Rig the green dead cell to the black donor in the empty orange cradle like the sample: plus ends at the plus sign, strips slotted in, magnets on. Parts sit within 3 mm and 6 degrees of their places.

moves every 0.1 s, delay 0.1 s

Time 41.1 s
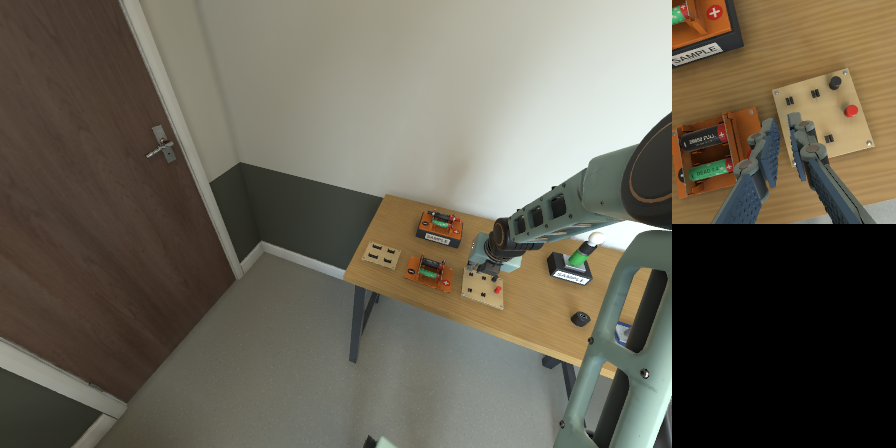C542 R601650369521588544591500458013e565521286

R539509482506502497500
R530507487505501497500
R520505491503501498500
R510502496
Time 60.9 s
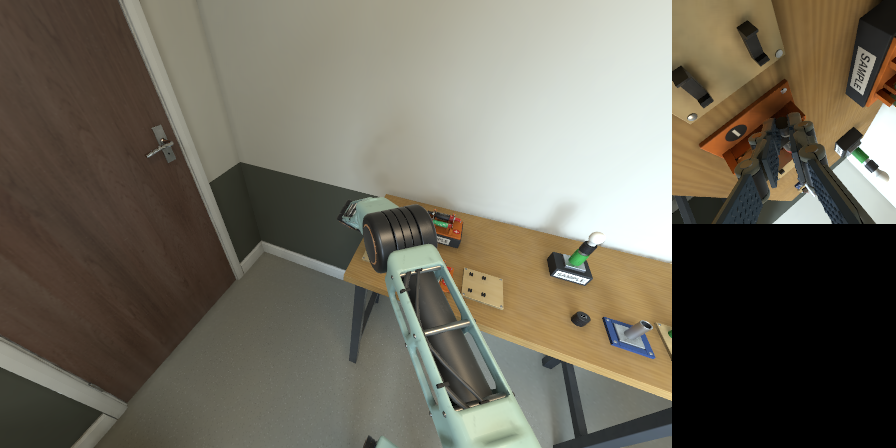C542 R562664392576564502536455581011e521570319

hold
hold
hold
hold
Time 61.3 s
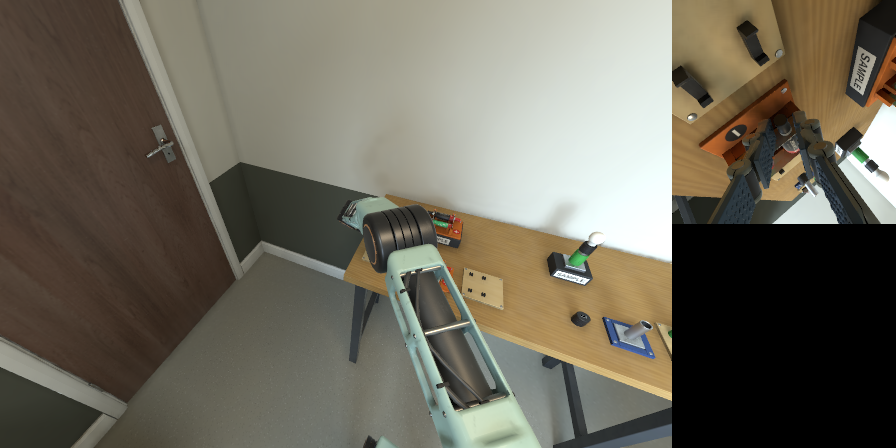C542 R562664392576564502536455581023e521570319

hold
R496492500
R492482500
R488470500501499503500
R487463499502498506500
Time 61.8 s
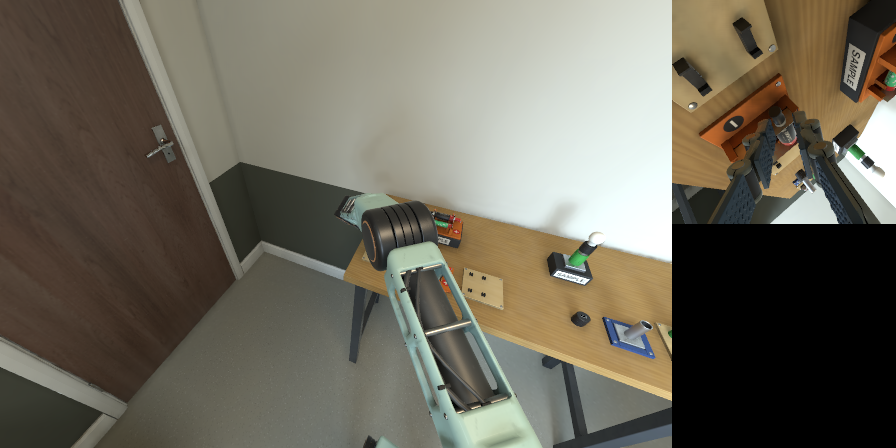C542 R559659392576565502536455581023e521567318

R490461499503496510500
R493465500504495514500
R498470500504494516500
R500476500504494516500
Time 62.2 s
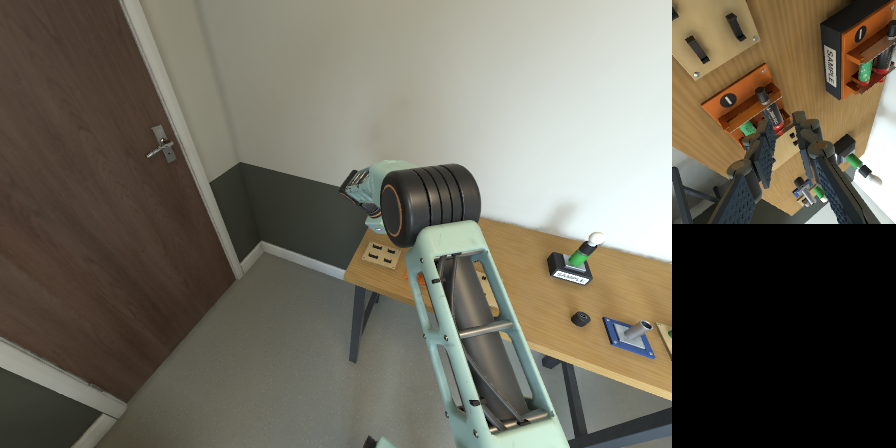C542 R555643392564576511538456581023e525548311

R500479501504495515500
R500482501504496514500
R500487500503496510500
R501491500502497507500
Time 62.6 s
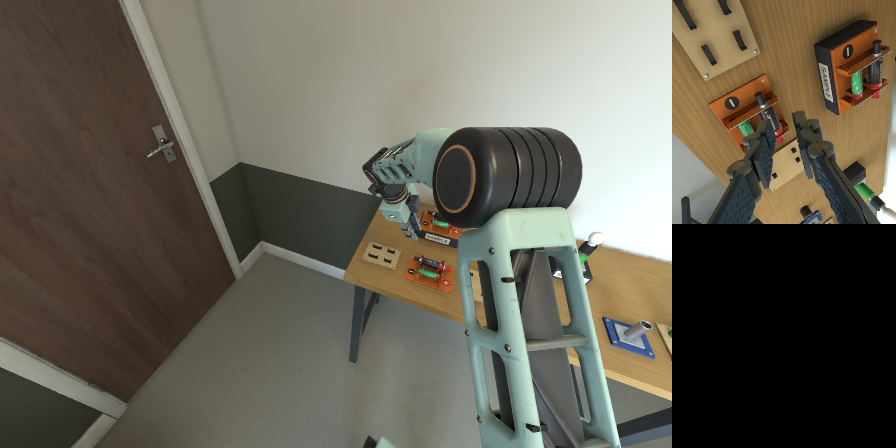C542 R555634393545587520541460582023e536533302

R500495501
hold
hold
hold
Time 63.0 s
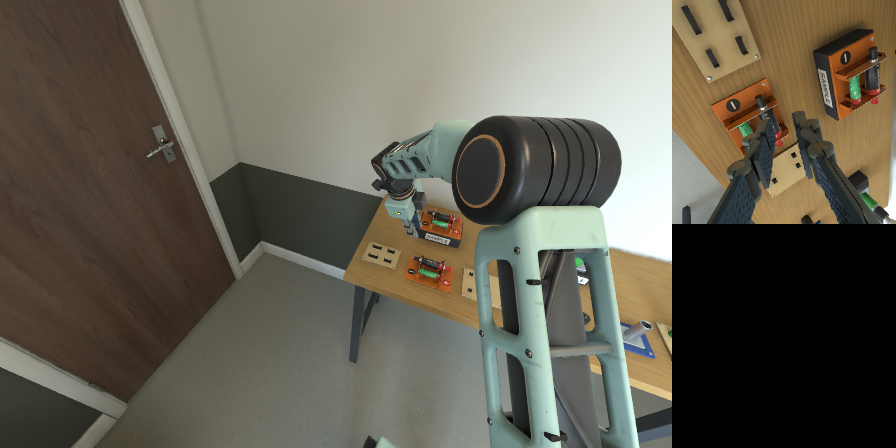C542 R555632393540589522541461582023e539530300

hold
hold
hold
hold
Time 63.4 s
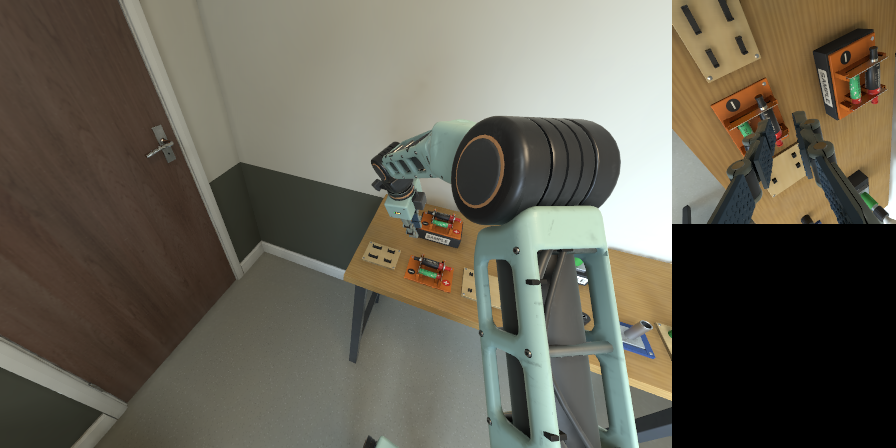C542 R555632393541589522541461582022e539530300

hold
hold
hold
hold
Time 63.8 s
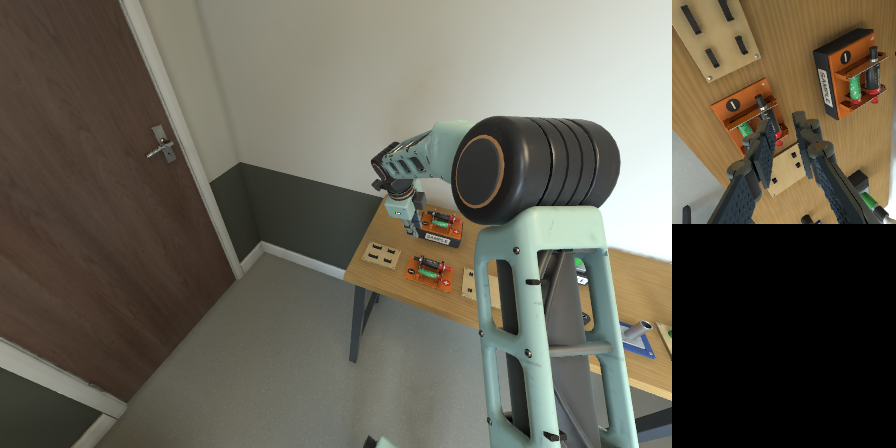C542 R555632393541589522541461582022e539530300

done
